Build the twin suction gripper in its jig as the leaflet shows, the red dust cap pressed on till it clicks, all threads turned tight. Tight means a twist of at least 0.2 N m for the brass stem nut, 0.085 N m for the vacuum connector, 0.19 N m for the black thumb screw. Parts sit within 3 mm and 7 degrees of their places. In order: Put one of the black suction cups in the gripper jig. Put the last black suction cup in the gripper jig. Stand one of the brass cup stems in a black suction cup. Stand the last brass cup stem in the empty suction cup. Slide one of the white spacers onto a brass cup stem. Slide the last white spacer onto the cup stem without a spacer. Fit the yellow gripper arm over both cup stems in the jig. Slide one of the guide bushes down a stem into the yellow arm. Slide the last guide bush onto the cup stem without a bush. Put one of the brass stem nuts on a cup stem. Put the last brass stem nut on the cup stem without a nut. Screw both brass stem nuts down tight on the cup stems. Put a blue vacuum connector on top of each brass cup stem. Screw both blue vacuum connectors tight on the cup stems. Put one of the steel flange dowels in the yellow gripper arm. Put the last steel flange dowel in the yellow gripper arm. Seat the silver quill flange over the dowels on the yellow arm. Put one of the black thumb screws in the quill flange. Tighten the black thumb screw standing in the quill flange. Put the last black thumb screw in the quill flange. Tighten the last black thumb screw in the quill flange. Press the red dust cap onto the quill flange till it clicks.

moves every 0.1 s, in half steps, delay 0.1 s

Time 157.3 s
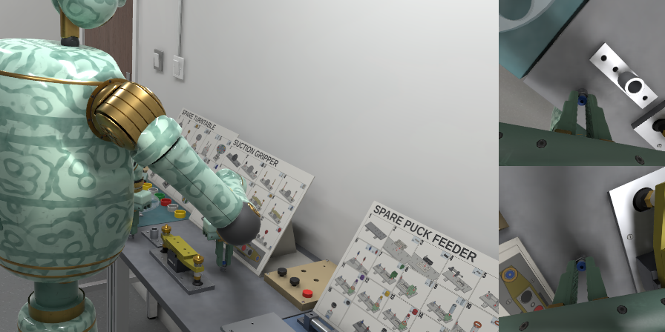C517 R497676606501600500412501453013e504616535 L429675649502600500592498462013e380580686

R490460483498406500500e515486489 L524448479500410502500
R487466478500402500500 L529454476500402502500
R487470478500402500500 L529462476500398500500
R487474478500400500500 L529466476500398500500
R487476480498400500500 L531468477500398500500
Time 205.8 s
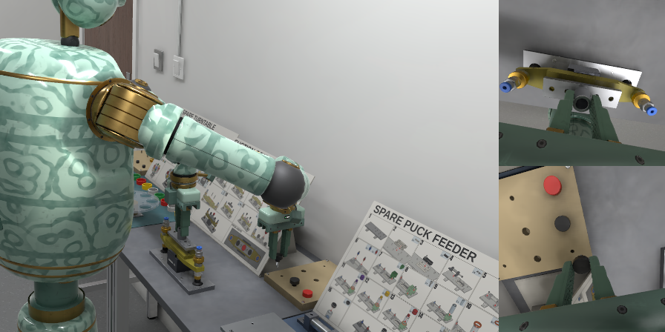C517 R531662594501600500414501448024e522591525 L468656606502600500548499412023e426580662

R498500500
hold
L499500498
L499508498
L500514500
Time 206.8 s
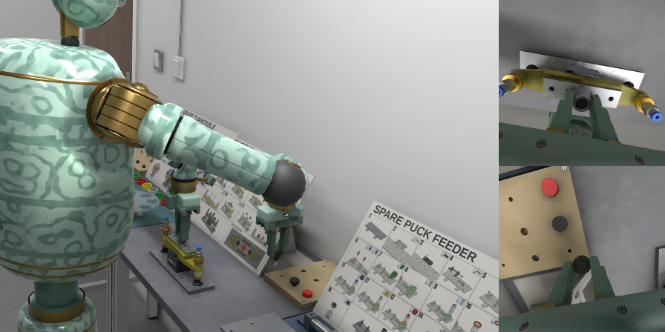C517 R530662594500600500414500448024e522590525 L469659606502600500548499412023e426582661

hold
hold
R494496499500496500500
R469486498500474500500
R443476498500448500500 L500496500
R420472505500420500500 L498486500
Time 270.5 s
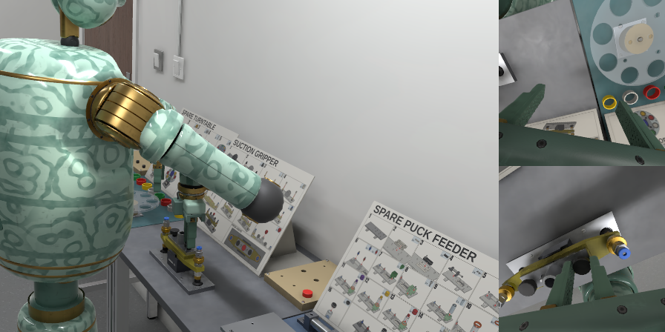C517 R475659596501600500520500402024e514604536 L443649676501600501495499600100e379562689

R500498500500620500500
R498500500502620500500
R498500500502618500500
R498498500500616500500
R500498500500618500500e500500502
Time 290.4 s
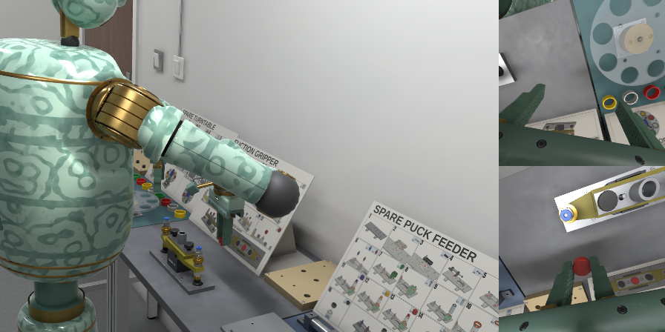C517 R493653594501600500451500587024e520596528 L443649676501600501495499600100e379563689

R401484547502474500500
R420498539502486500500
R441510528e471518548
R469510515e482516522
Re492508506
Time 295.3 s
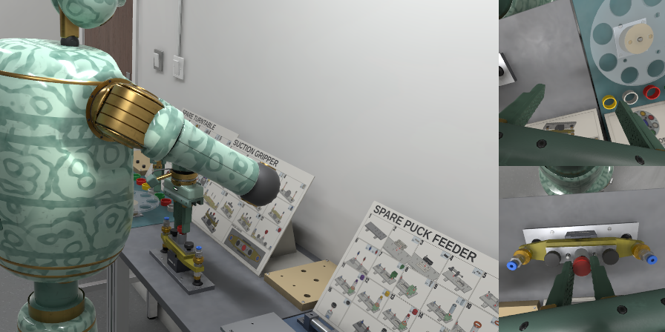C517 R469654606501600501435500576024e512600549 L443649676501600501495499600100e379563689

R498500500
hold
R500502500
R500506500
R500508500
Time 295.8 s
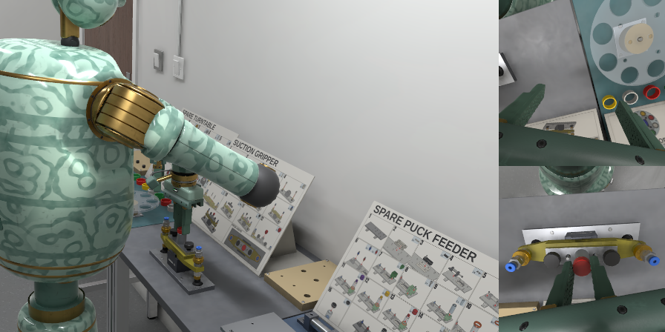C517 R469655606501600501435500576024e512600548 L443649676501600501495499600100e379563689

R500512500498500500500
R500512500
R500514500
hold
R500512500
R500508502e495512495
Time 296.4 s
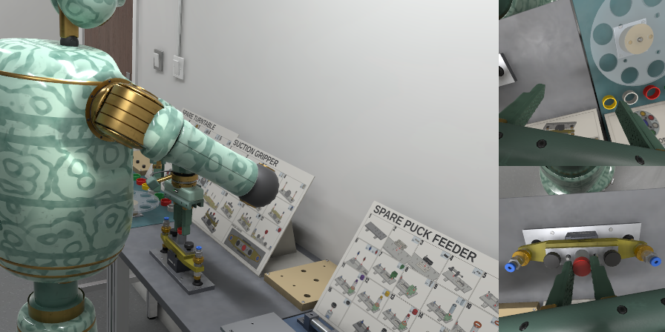C517 R469655606501600500435500576024e512600549 L443649676501600501495499600100e379563689

R500504502
R500500502
R500496500
hold
hold
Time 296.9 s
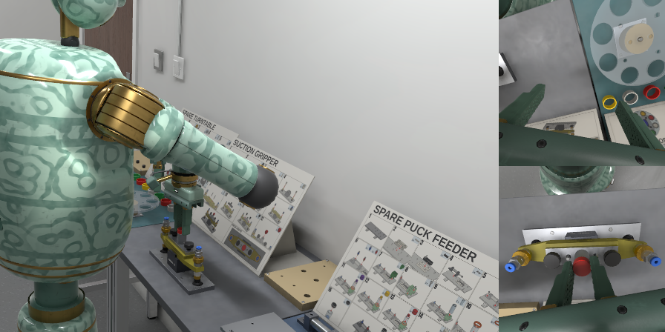C517 R469655606501600500435501576024e511601548 L443649676501600501495499600100e379563689

hold
R500496500500500500511
hold
hold
hold
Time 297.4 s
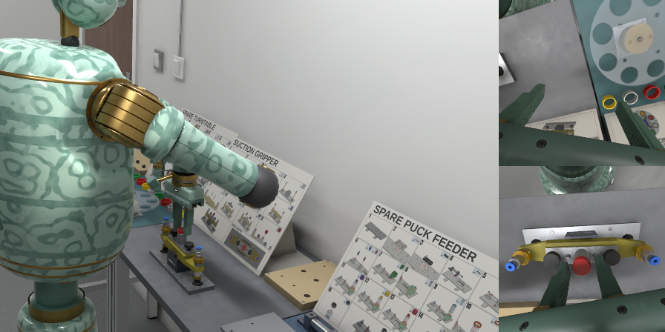C517 R469655606500600500435500576035e511601549 L443649676501600501495499600100e379562689

R498496500
R498488500
R502470490500498500500
R508450475
R515432458500494500540
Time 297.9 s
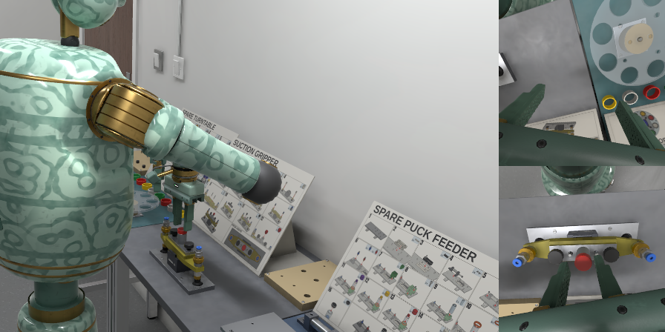C517 R470649604501600500434500575035e514596548 L443649676501600501495499600100e379563689

R521418441500490500540
R523422436500490500540e539444454
R519442441498494500532e528460455
R513468458498496500500e517474467
R505486481
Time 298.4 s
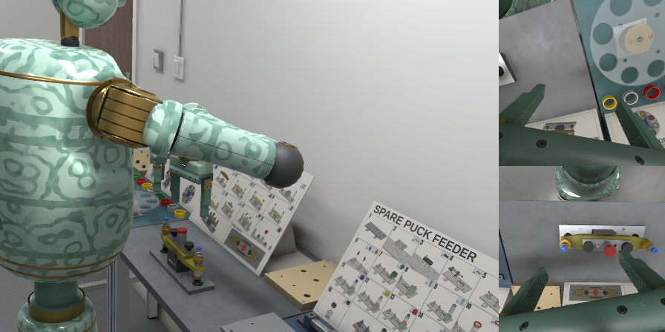C517 R474632591501600501429500571100e522585539 L443649676501600501495499600100e379563689

hold
hold
hold
hold
hold
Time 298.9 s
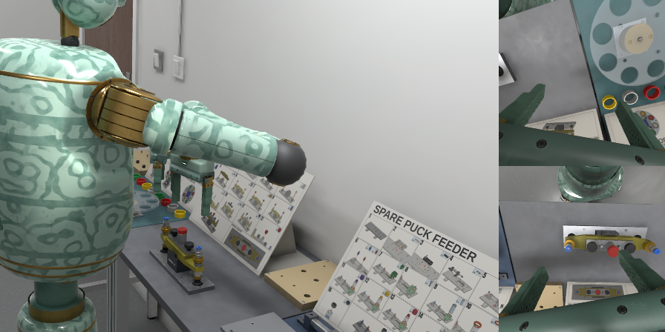C517 R475632589501600501429500570100e523583537 L443649676501600501495499600100e379562689

hold
hold
hold
hold
hold
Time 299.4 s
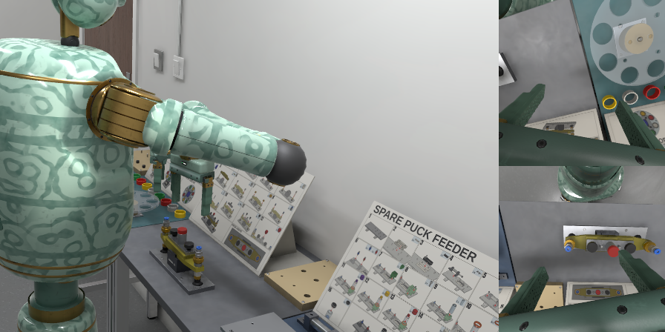C517 R475632589501600501429500570100e523583537 L443649676501600501495499600100e379562689

done
